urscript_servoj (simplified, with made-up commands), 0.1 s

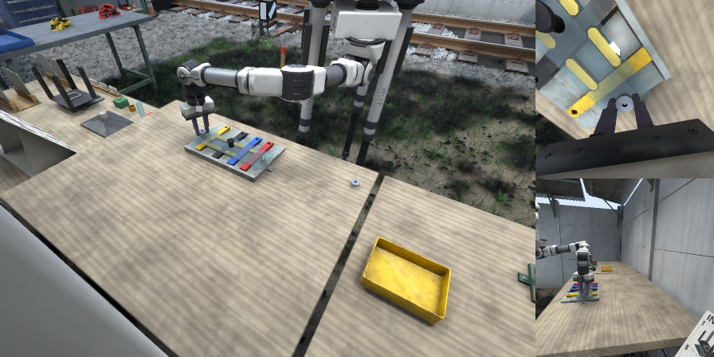R joints 34 100 97 82 79 84 -151, 396 -569 50, 0 0 -100, 60 -80 0, 27. Torso joints 625. Base. Camera 1218 -251 615, -72 -6 -70, -8 100 0
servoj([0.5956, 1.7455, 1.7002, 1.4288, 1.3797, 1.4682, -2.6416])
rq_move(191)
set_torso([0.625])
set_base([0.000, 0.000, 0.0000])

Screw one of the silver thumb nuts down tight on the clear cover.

servoj([0.5950, 1.7413, 1.6952, 1.4288, 1.3846, 1.4723, -2.5334])
rq_move(255)
set_base([0.000, 0.000, -0.0001])
